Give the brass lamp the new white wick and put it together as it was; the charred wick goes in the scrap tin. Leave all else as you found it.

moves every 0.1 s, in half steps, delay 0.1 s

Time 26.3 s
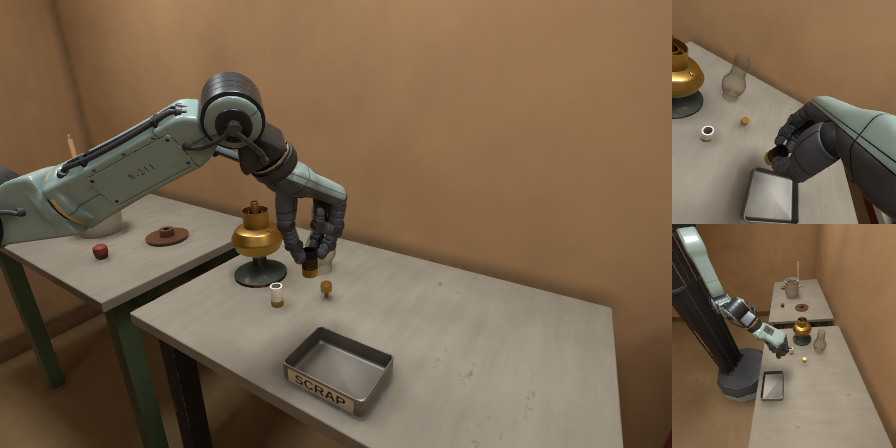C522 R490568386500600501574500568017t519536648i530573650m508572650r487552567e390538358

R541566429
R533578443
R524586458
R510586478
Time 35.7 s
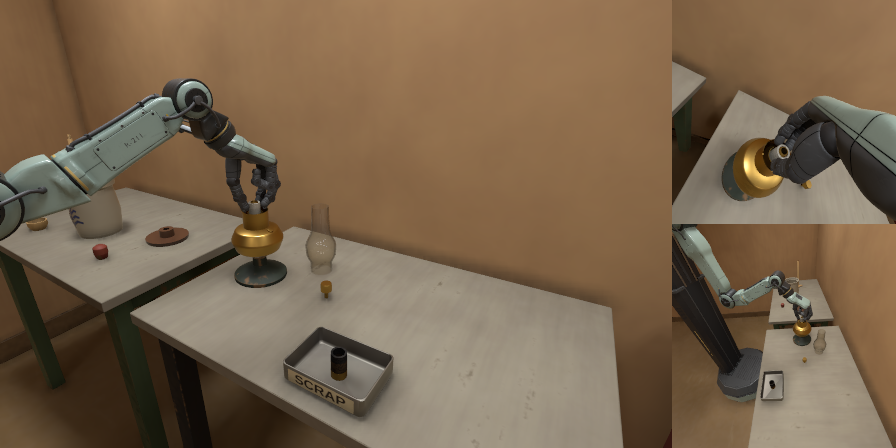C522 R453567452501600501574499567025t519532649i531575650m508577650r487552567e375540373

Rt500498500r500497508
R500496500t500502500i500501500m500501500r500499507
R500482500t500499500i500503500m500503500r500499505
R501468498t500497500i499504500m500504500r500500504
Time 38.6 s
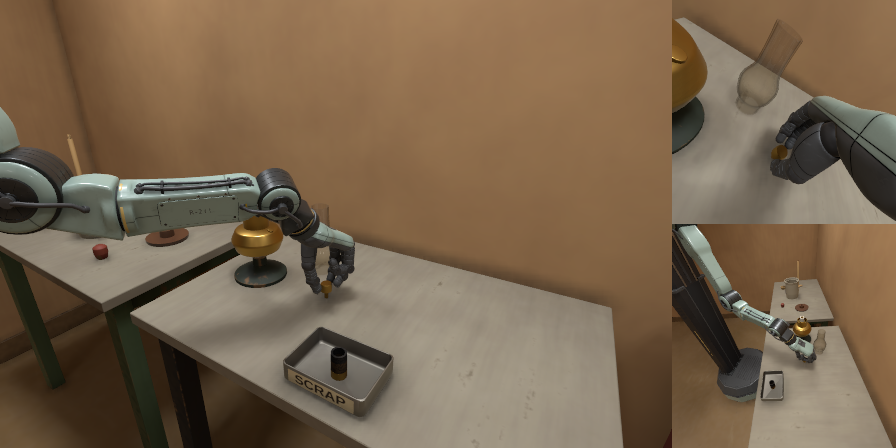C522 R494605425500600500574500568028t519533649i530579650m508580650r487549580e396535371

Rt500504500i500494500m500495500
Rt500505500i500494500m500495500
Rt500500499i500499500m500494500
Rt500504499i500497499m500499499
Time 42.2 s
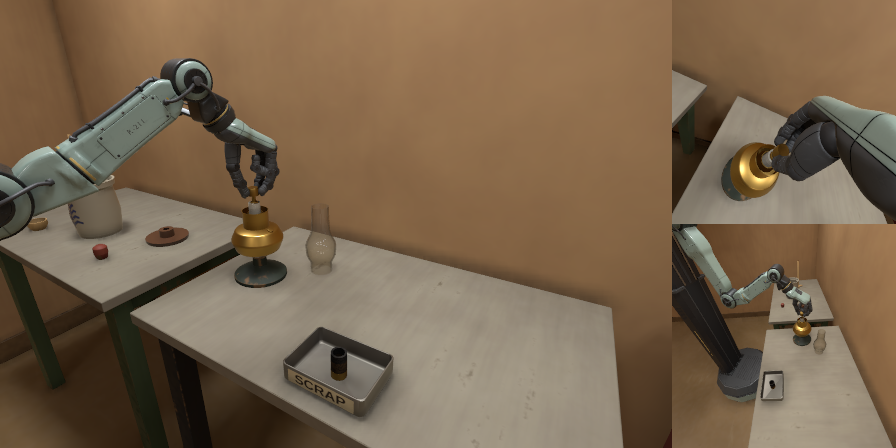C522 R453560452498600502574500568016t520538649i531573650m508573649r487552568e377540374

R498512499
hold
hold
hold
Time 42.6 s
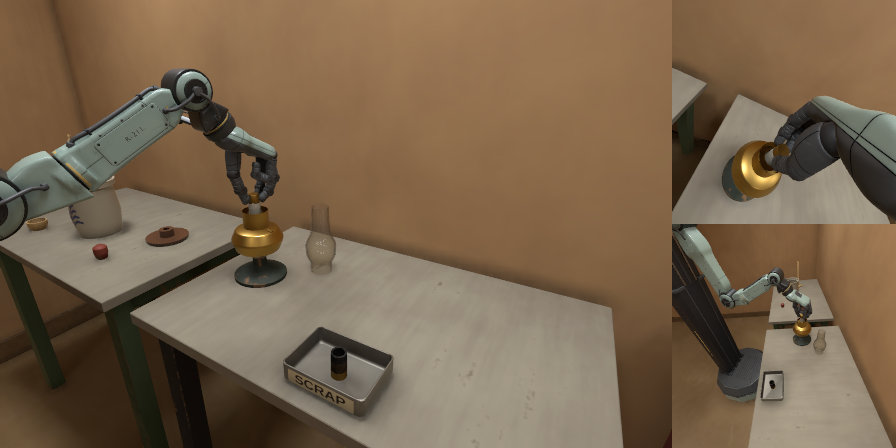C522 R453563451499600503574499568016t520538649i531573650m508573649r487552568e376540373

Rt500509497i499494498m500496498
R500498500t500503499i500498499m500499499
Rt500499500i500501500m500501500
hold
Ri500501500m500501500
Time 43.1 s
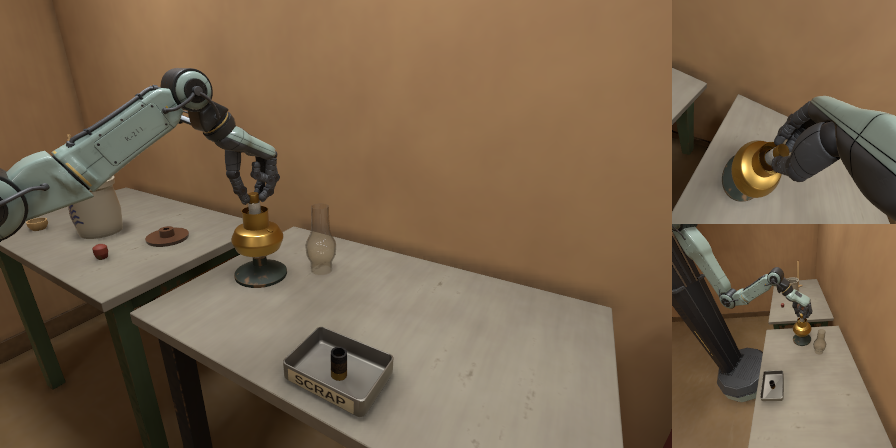C522 R453563451499600503574499568018t519536649i531574650m508573649r487552568e376540373

Rt500499500i500501500m500501500
Rt500497500i500503500m500503500
Rt500493500i499508500m500507500r500498503
Rt500495500i500507500r500497507
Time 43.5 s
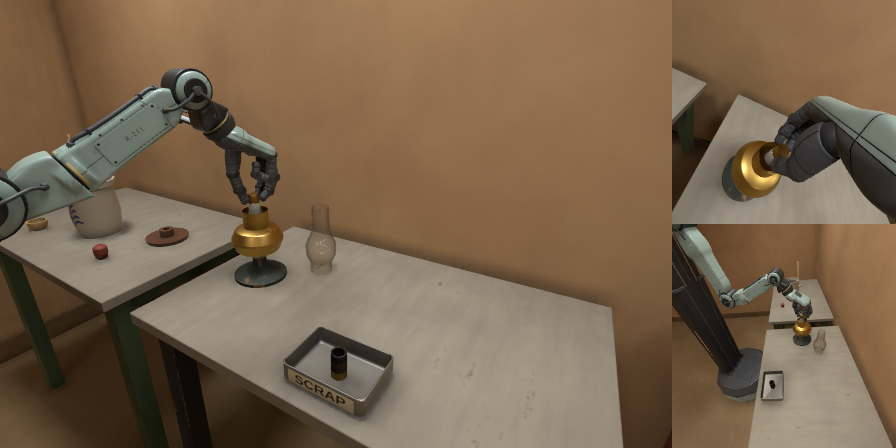C522 R453563452499600503574499568022t519535649i531576650m508575650r487552568e376540373

Ri500504500r500497508
R500496500t500501500r500499507
R500482500t500497500i500503500m500504500r500499505
R502464501
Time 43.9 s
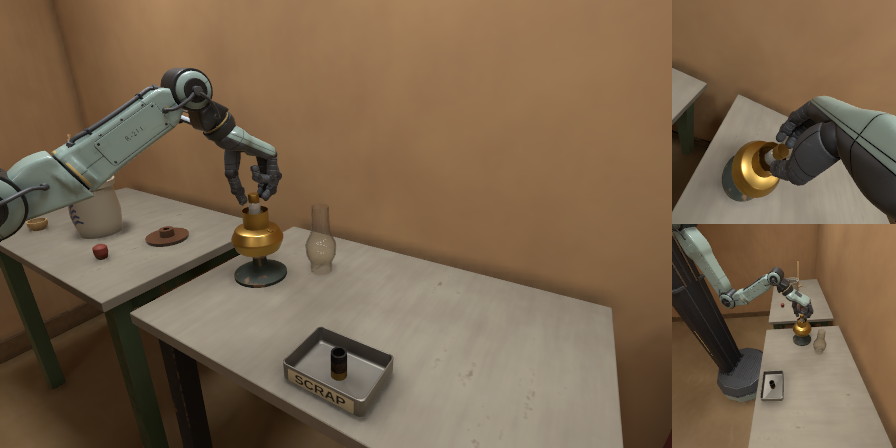C522 R453563451499600503574499568033t519530649i531582650m508581650r487549576e376540373

R511452502r500500502
R526454503
R556472507t500496500i500504500m500504500
R584494511497500501500t500493500i500507500m500507500
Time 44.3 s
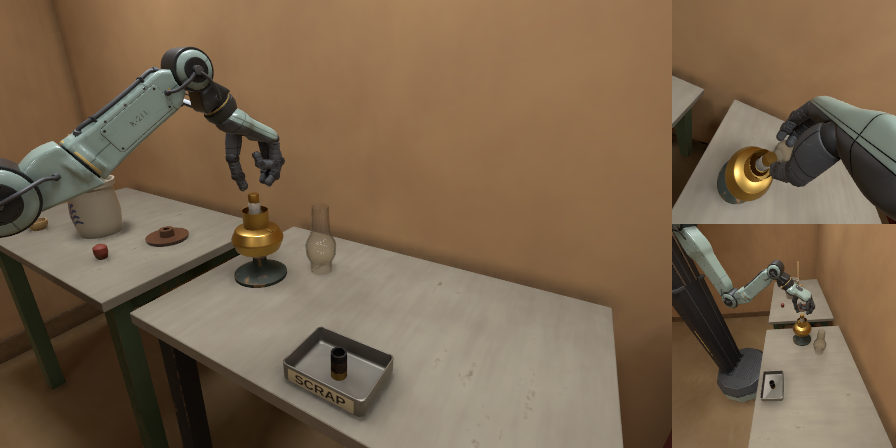C522 R456553452499600503574499568039t519527649i531585650m508585650r487548579e381538377

R597514512t500491500i500509500m500509500
R599528513498500499500
R594538513499500497500
R582540510
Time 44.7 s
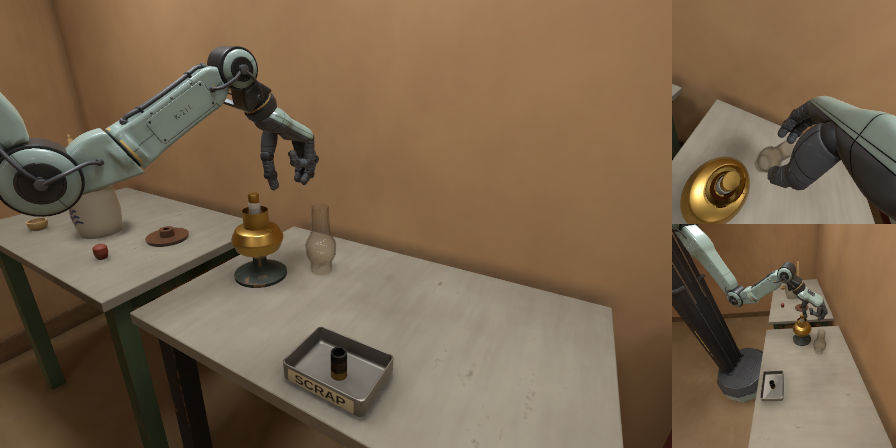C522 R476556455498600501574501568056t519519649i531594650m508594650r487549580e394533383

R559538506499502497500
R536530505
R515516502
hold
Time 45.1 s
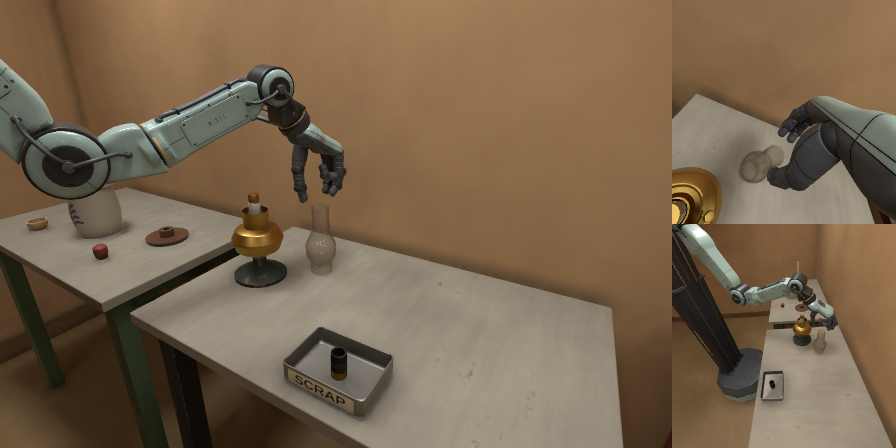C522 R490563456499600500574501567058t519518649i531595650m508595650r487549580e402528386

hold
hold
hold
R502522501
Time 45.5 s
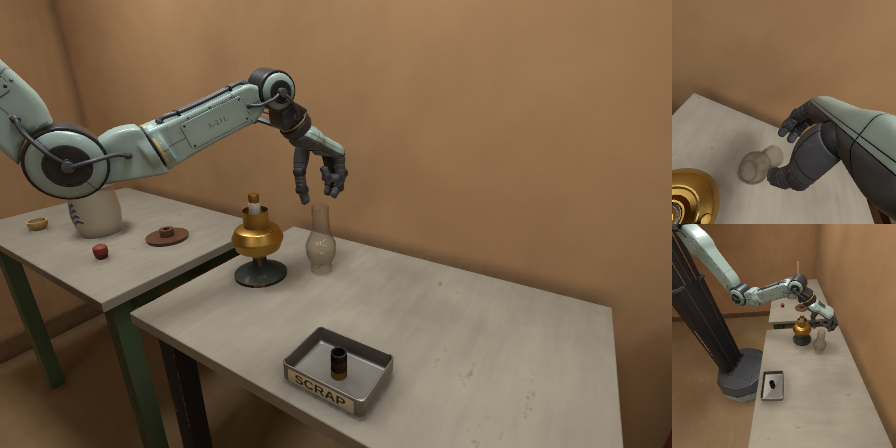C522 R490564456500600500574500567058t519518649i531595650m508595650r487549580e402528386

R500544500t501504500i500498500m500499500
R500558500t501507500i500495500m500495500
R500562500i500495500
R500552500t500505500i500494500m500495500
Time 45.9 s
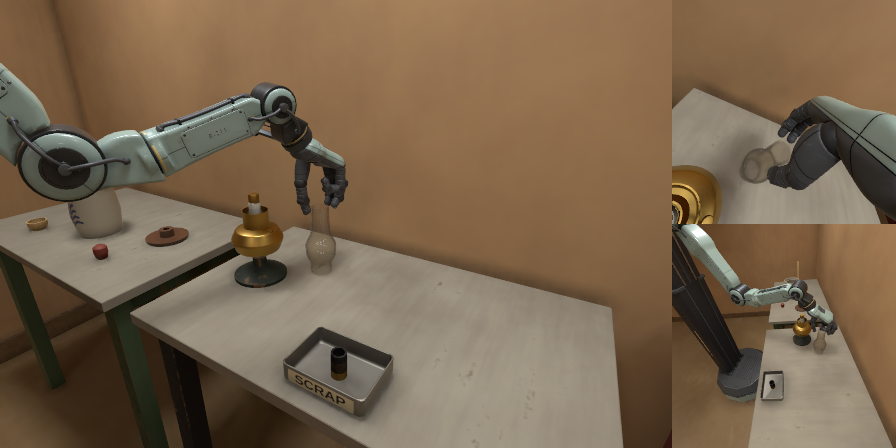C522 R490572456500600500574500567053t519521649i531593650m508593650r487549580e401529385

R498536499t500504500i500494500m500495500
R500516500i500494500m500495500
R500504500t500504500i500494500m500495500
Rt500499500i500499500m500495500
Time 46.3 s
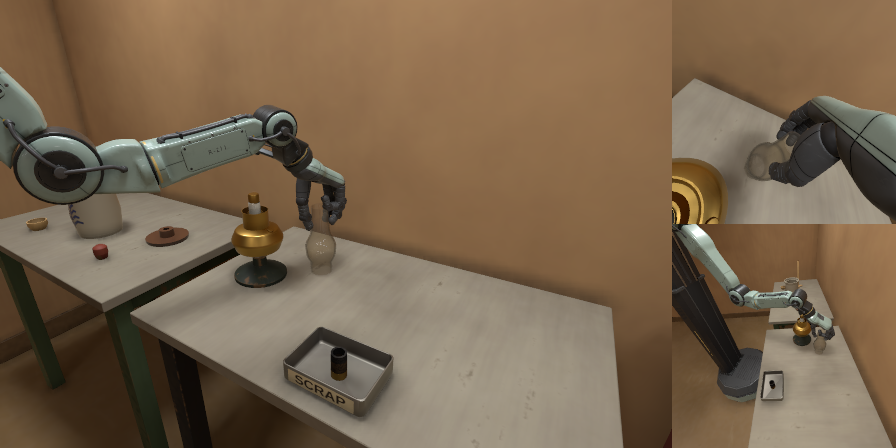C522 R490580456500600500574500567040t520527649i531585650m508587650r487549580e400530385

Rt500503499i499498499m500499499
Rt500510498i499495499m500497499r500500498
Rt501518496i499492498m500495498r500500496
Rt501518496i499491498m500493498
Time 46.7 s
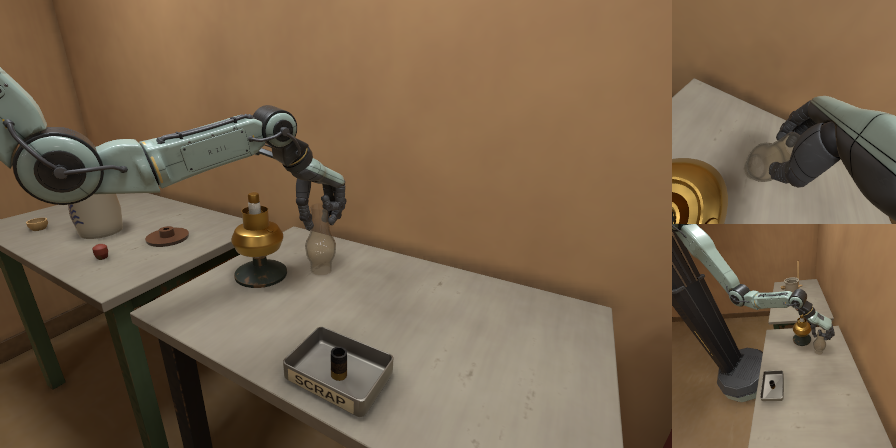C522 R490580456500600500574500567038t520527648i531584650m508585650r487549578e400530385

Rt502518496i499490498m500492498r500500496
Rr500500497
Rr500500497
R500496500r500501497
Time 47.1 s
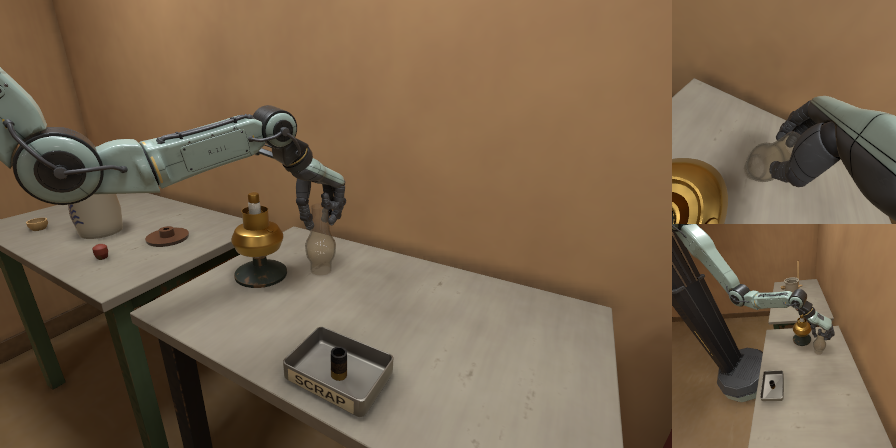C522 R490580456500600500574500567036t520528648i531583650m508585650r487549574e400530385

R500478500
R500456500r500501497
R497428501
R494408499r500501497
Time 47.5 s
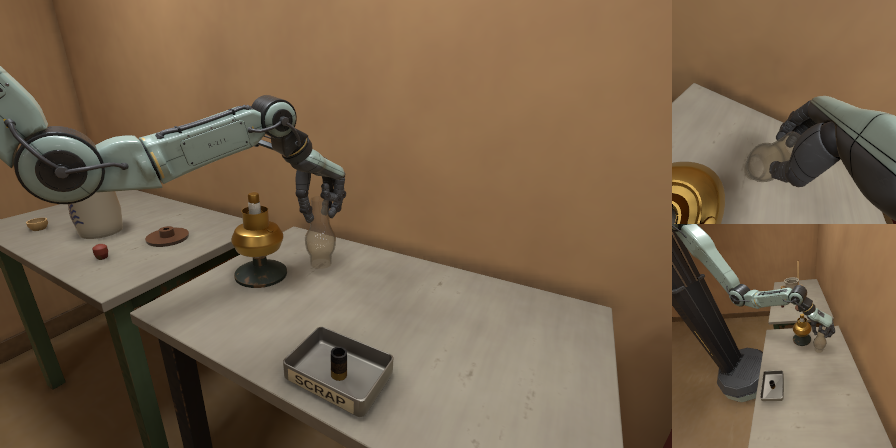C522 R490574456500600500574500567036t520528648i531583650m508584650r487550570e400530385

R488400497
R480400498
R473400498
R467400497
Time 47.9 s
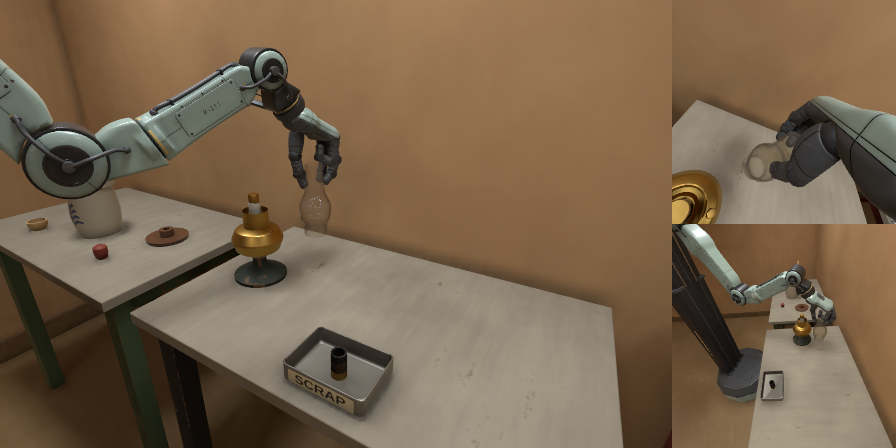C522 R487552456500600501574499567036t520528648i531583650m508584650r487551568e402528386

R459404495
R448412493
R432424493
R420438491
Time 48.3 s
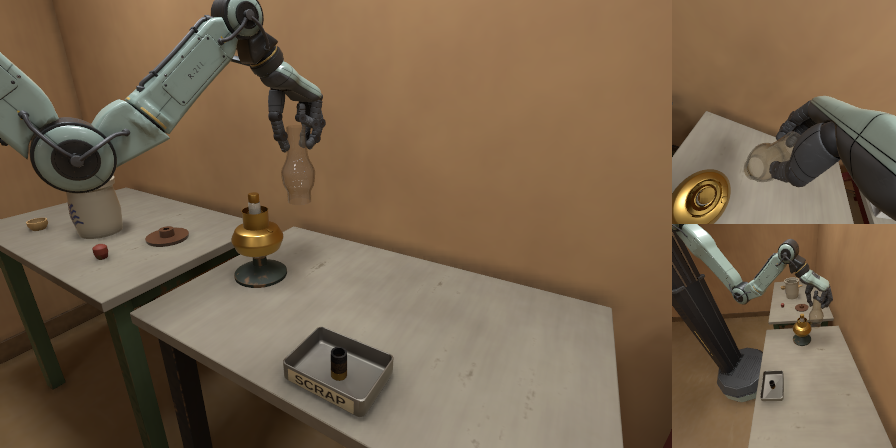C522 R477532455501600501574499567036t520528648i531583650m508584650r487551568e402527389

R411462490
R411482490
R426498492
R450506494
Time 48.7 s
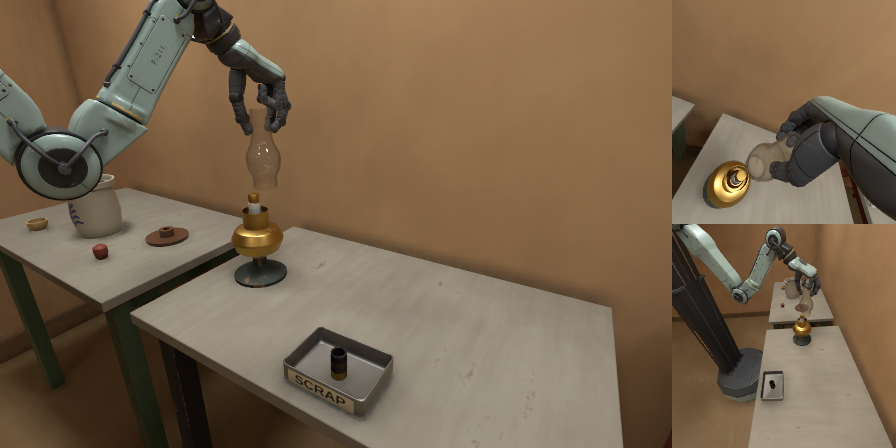C522 R458525453501600501574499567036t520528648i531583650m508584650r487551568e396530389

R474506497
hold
hold
hold
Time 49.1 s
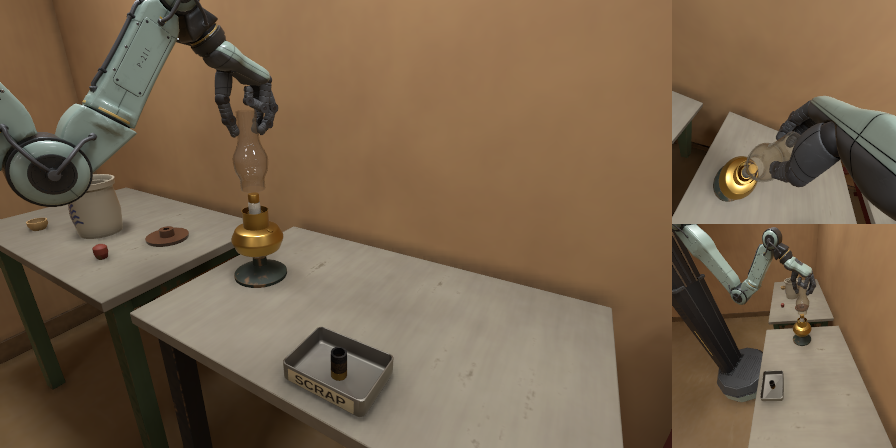C522 R453526452500600500574500567036t520528648i531583650m508584650r487551568e392532388

hold
R498506499498500499500
R497514501
R497522501
R500530500501500498500
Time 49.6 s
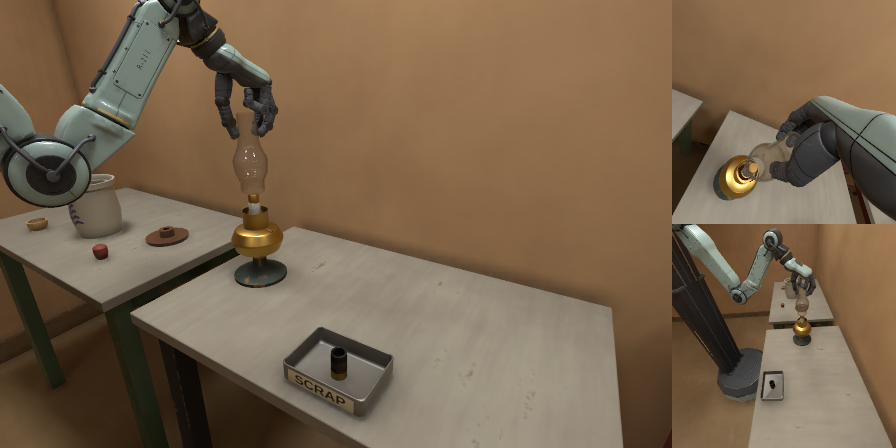C522 R453527452500600499574500567036t520528648i531583650m508584650r487551568e391532388

R500536500
R498540499
R500540500
R500538500
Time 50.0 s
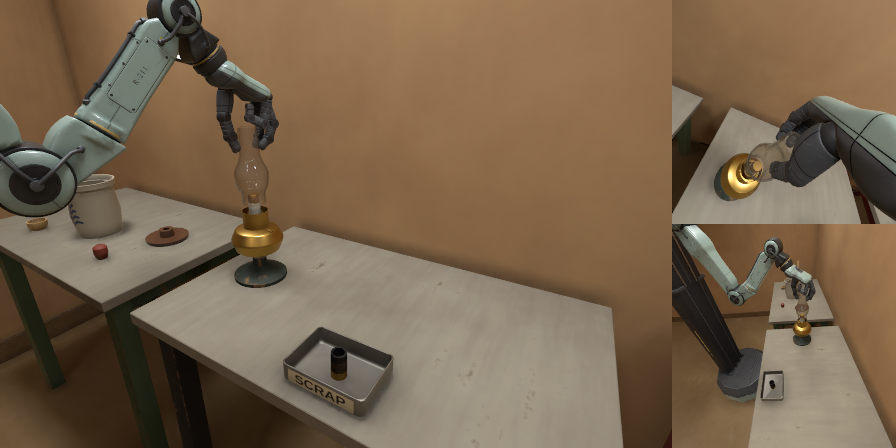C522 R453535452501600500574500567036t520528648i531583650m508584650r487551568e387535384

R500530500
R498522499
R500510500
hold
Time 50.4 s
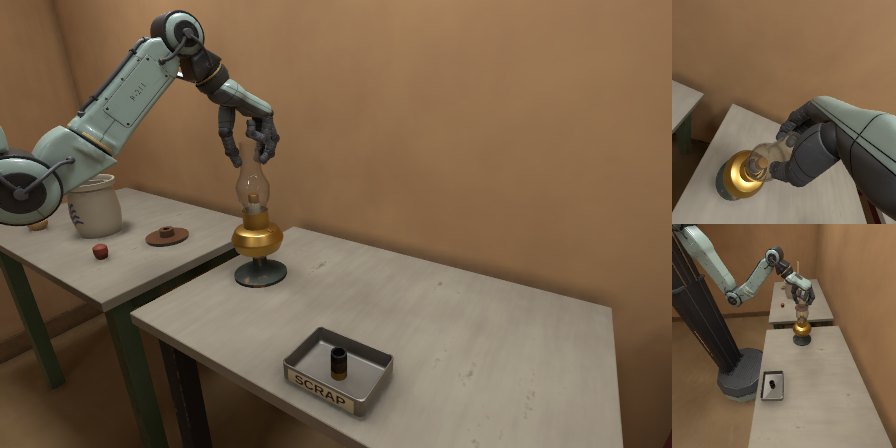C522 R453542452501600500574500567036t520528648i531583650m508584650r487551568e384537381

hold
Rt502513498i499493499m500494498r500501500
Rt501504499i500498499m500498499
Rt500499500i500501500m500501500r500499500
Rr500499500
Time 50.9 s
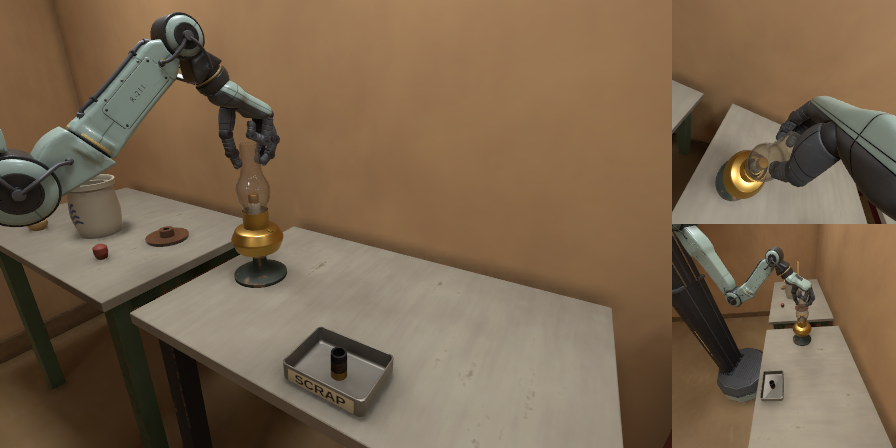C522 R453542452501600500574499567038t520527649i531584650m508585650r487551568e383537381

Ri500501500m500501500
Rt500499500i500501500m500501500
Rt500497500i500503500m500503500
Rt500494500i500506500m500505500r500499503
Rt500496500m500504500r500499506
Ri499503500m500502500r500498507
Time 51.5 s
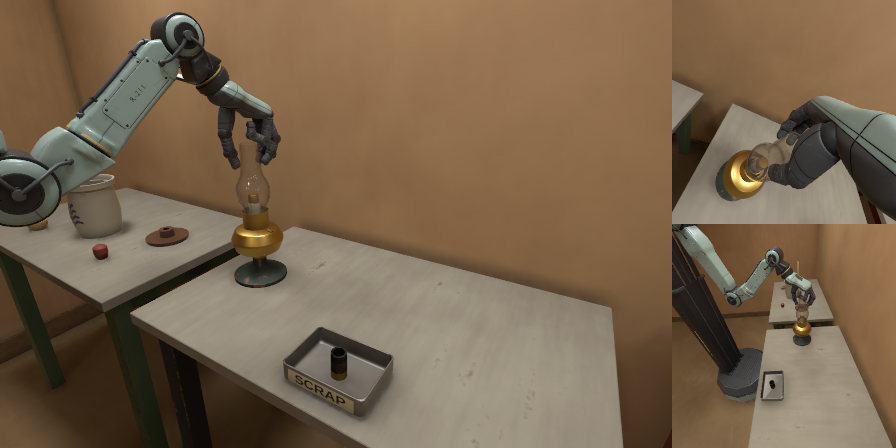C522 R453542452501600500574499567048t520522649i531589650m508590650r487550569e383537381

R500496500r500499507
R500484500t500496500i499503500m500504500r500499506
R500466500t500499500i500501500m500501500r500500504
R500438500t500496500i500504500m500504500
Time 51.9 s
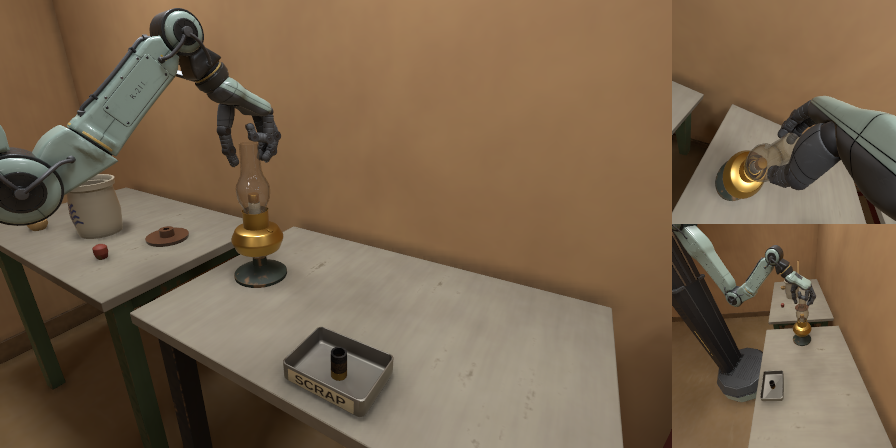C522 R453540452501600500574499567054t520520649i530592650m508593650r487548578e384536381

R501420498t500494500i500506500m500506500
R508422486t500490500i500510500m500509500
R519436472t500489500i500511500m500510500
R535462447t500489500i500511500m500511500
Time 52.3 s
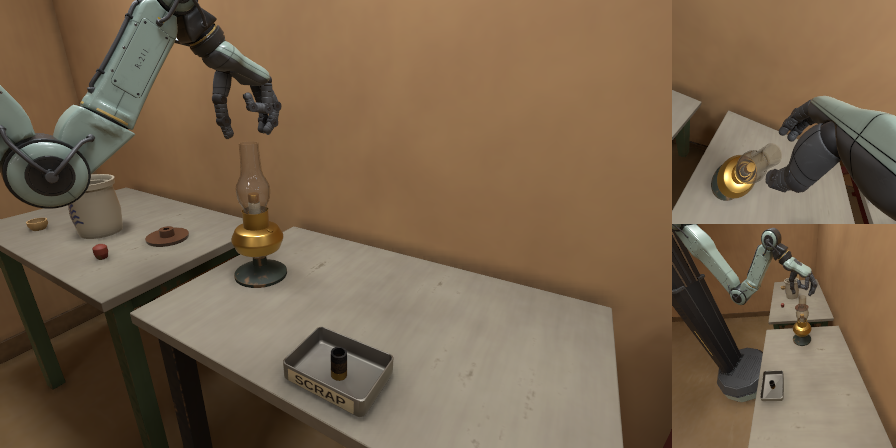C522 R454524450501600500574499567069t520512649i531601650m508600650r487548579e391532387

R549486427t500489500i500510500m500511500
R555504416501500503500t500489500i500510500m500511500
R550516421t500489500i500511500m500511500
R540518438t500489500m500511500
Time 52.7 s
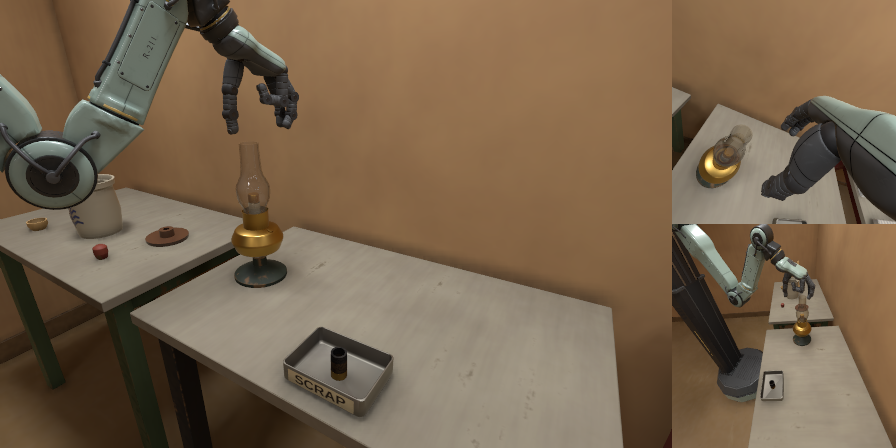C522 R465522434500600501574500567097t519498649i531615650m508615650r487548579e399531383

R526514459t500491499i500508499m500509500
R511508481i500505499
R503502495
hold
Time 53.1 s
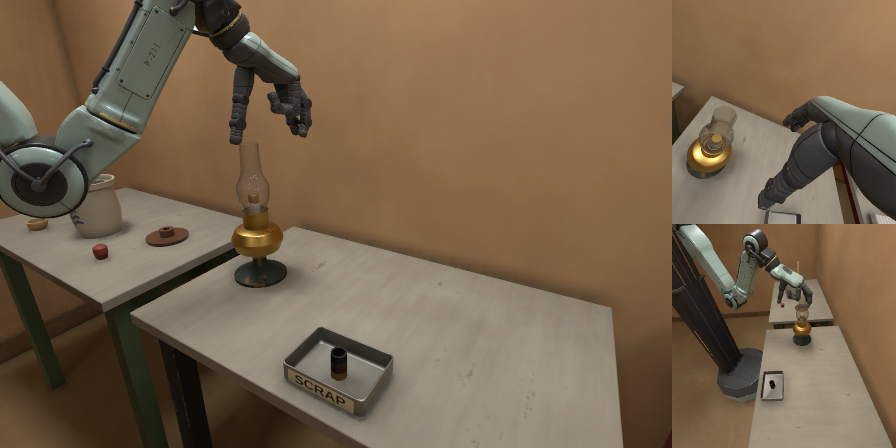C522 R470524426500600501574500567115t519487648i531625649m508625650r487548579e400532377

hold
hold
hold
hold
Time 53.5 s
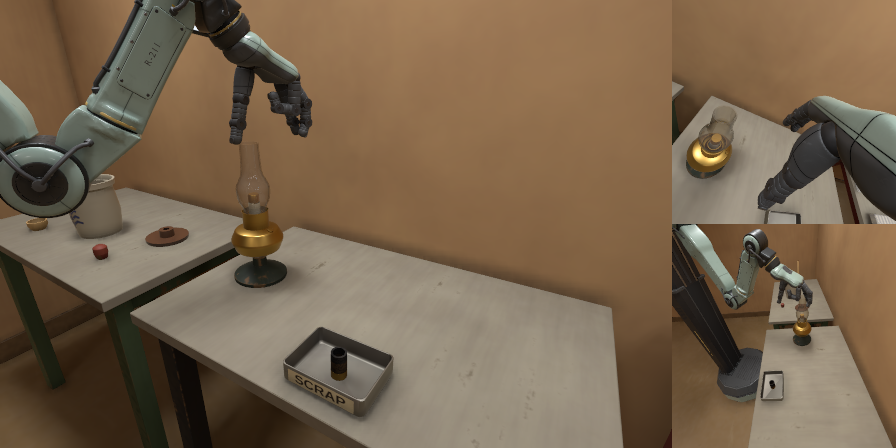C522 R470524426500600500574500567115t519487648i531625649m508625650r487548579e400532377

hold
hold
hold
hold
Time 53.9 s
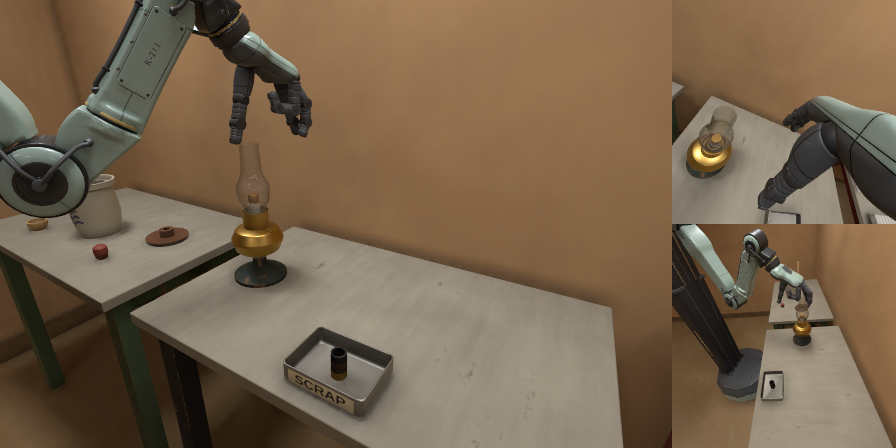C522 R469524426500600500574500567115t519487648i531625649m508625650r487548579e400532377

done
